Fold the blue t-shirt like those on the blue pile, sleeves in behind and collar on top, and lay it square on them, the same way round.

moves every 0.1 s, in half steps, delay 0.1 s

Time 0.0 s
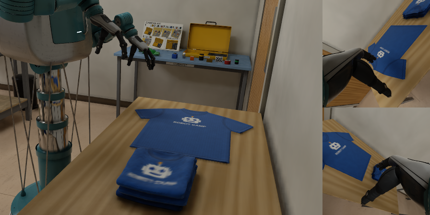C520 R461553535500600500590500455096t515488623i521606624m504606625e402511482 L484579613500600500410500544096t515512623i521394624m504394625e421558677

hold
B503500506
B512500521
B523501538
B530501550
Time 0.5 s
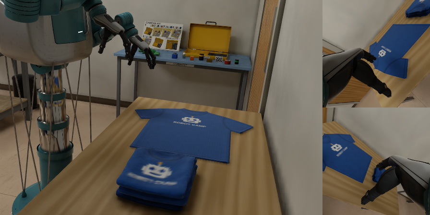C520 R466552537500600500591500459096t515488623i521606624m504606625e407511482 L486579616500600500409500540096t515512623i521394624m504394625e421558677

B532501553
B528501547
B520501533
B509501515
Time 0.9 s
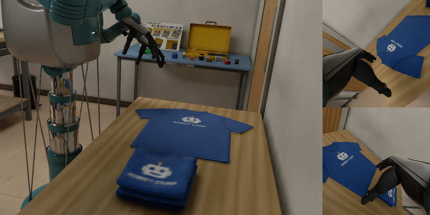C520 R488553545499600500596501474096t515488623i521606624m504606625e437511482 L496579626500600500403500526096t515512623i521394624m504394625e421558677

hold
hold
hold
hold
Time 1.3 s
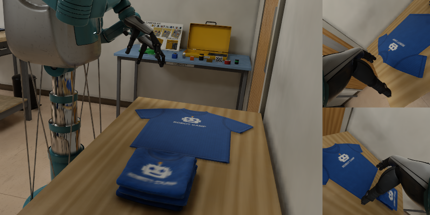C520 R489552546500600500597500475096t515488623i521606624m504606625e443511483 L496579627500600500403500525096t515512623i521394624m504394625e421558677

hold
hold
hold
R501506496t500501500i500499500m500499500 L505504498t500499500i500501500m500501500
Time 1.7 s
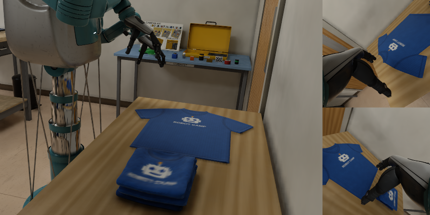C520 R489553546500600500597500475096t515488623i521606624m504606625e442511483 L496579627500600500403500525096t515512623i521394624m504394625e421558677

R506516489t500502501i500498501m500497500 L510508495t500498501i500502501m500503500
R510528480t500506502i500496501 L518516492t500494502i500504501
R512538474t500504501 L527522491t500496501
R516550468t500505501i500497501 L535528487t500495501i500503501
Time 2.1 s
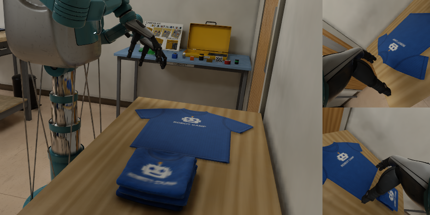C520 R491557543500600500597500475096t515491624i521603625m504604625e440512481 L499582626500600500403500525096t515509624i521397625m504396625e422559676

R521558461t500509502i500495502m500498501 L540532485t500491502i500505502m500502501
R521568454t500503500i500496500m500495500 L545538482t500497500i500504500m500505500
R522574453t500502500i500496500e470514484 L549542482i500504500
R523578449t500499499i500501499e473512488 L552546481t500501499i500499499
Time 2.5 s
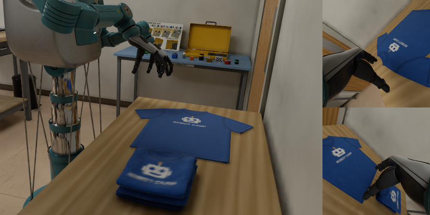C520 R495570535499600500597501475086t515497625i521596627m504601626e434516478 L508589623500600500403500525086t515503625i521404627m504400626e428560672

R526580448t500502500i500502498m500495500e477516492 L553548479t500497500i500498498m500505500
R526584448t500506499i500499498m500495500e480520497 L553550479t500494499i500501498m500505500
R525584450t500507499m500493500e484522503 L550550480t500493499m500505500
R522582453t500503499i500494499e489522507 L549548482t500499499i500506499m500505500
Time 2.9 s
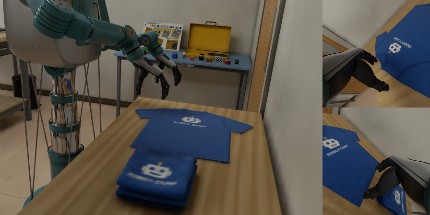C520 R500588523499600500597501475078t515501625i521593626m504595625e429519476 L519600618500600500403499525078t515499625i521407626m504405625e435560666

R520578456499498497500t500503500i500497500m500495500e496524511 L545546482t500497500i500503500m500505500
R520574463t500503500i500497500m500495500e499524515 L540544485t500496500i500504500m500505500
R517568466t500504500i500496500m500495500 L533542487i500504500m500505500e531494486
R512560474i500497500m500495500 L524540492t500496500m500505500e524494492
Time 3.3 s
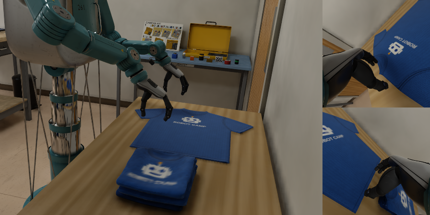C520 R505605514500600500597500476069t515505625i521589626m504589625e428524479 L529610614500600500403499525069t515495625i521411626m504411625e443560660

R509552482t500503500i500496500m500496500 L518536496t500496500i500504500m500505500e518496492
R507544488t500501500i501500500m500499500 L512532496i500501500m500501500e516494497
R503542492t500510500i500494500m500497500 L507530498t500487499i500508499m500504499e517492506
R504540495t500501500i500499500m500498500 L504532501t499500500i501500500m500501500e512494502
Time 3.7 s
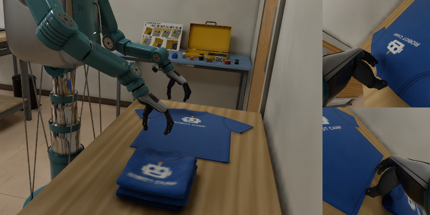C520 R506616510500600500597500476062t515508625i521586626m504585625e429529483 L532618613500600500403500525061t515490625i521415626m504415625e448558658

R504538495t500503500i500498500 L503532499t500492500i500506500m500505500e508498495
R501534496t500498500i500499500 L503528499t500504500i500499500m500501500
R501528496 L503524499
R503520499 L503518499m500499500
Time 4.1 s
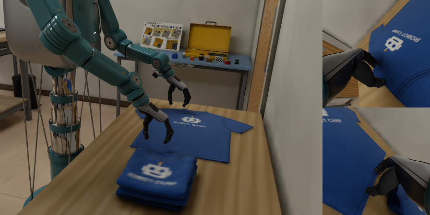C520 R507624509500600500597500476056t515511625i521583626m504583625e430533487 L533624613500600500403500525052t515486624i521419625m504419625e450557658

R501514498 L503512499
R501508498
L500500500500498500500
hold
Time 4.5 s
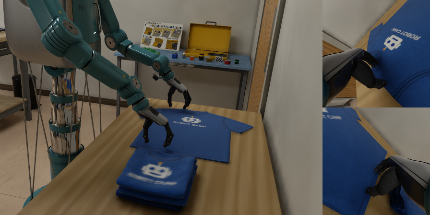C520 R507626509500600500597500476057t515511625i521582626m504583625e431535489 L533626613500600500403500525056t515489624i521418625m504418625e451557656

hold
L500502500
R500506500 L500508500
R500512500 L500512500
R500514500 L500514500
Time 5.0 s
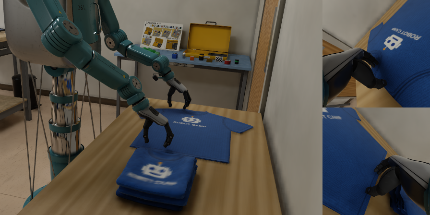C520 R507627509500600500597500476057t515511625i521582626m504583625e431535489 L533627613500600500403500524056t515489624i521418625m504418625e451557656

R500514500 L500512500
R500512500 L500510500
R500508500 L500508500
R500506500 L500506500
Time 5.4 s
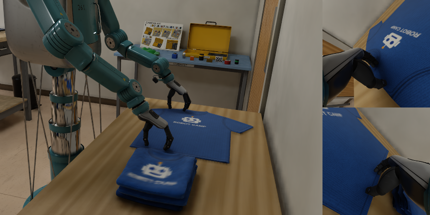C520 R507630509500600500597500476057t515511625i521582626m504583625e431536491 L533629613500600500403500524056t515489624i521418625m504418625e451557655

R500506500 L500506500
R498508499 L500508500
Rt500501500
hold
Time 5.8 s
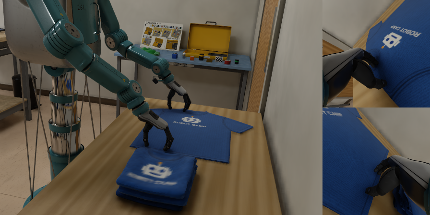C520 R507630509501600500597499476057t515511625i521582626m504583625e431537492 L533630613501600500403501524056t515489624i521418625m504418625e451557654

Ri500501499 Li500499500m500498501
R498506499
Lm499498501
Li501498501
Rm500499500 L497506501
Lm500497501
Rt501501499 Lt500499501
hold
